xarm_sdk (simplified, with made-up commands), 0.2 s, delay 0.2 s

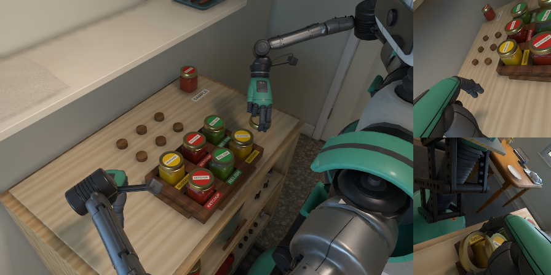R 381 -186 148, 0 0 -100, -60 80 0, 67, tips 15 8 124, 23 91 126, 6 90 125, -10 42 57, -22 41 51. L 463 338 189, 1 0 -100, -71 71 0, 90, tips 15 6 124, 23 -99 125, 6 -99 126, -10 -40 66, -22 -39 60. Base. Camera 76 574 812, 41 -60 -69, -81 -59 4
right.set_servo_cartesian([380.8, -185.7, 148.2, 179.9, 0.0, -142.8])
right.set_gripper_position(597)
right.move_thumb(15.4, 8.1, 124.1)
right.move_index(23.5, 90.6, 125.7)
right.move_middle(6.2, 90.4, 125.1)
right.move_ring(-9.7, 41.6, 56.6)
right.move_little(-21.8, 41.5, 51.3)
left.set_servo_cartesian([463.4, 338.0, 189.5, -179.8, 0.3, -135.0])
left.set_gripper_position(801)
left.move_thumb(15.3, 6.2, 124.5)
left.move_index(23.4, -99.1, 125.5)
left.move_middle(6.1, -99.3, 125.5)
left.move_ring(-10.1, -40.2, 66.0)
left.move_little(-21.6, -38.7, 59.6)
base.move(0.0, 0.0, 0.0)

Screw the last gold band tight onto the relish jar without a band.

right.set_servo_cartesian([388.6, -93.3, 159.4, 179.5, -0.1, -108.3])
right.set_gripper_position(463)
right.move_thumb(16.4, 36.2, 120.6)
right.move_index(22.5, 76.6, 125.7)
right.move_middle(6.2, 76.4, 124.1)
right.move_ring(-9.8, 43.7, 55.5)
right.move_little(-21.4, 41.1, 51.4)
left.set_servo_cartesian([463.7, 338.3, 189.0, -179.8, 0.3, -135.0])
left.set_gripper_position(804)
left.move_thumb(15.8, 6.0, 124.5)
left.move_index(23.5, -99.2, 125.4)
left.move_middle(6.2, -99.5, 125.5)
left.move_ring(-10.1, -40.0, 65.3)
left.move_little(-21.3, -38.6, 59.7)
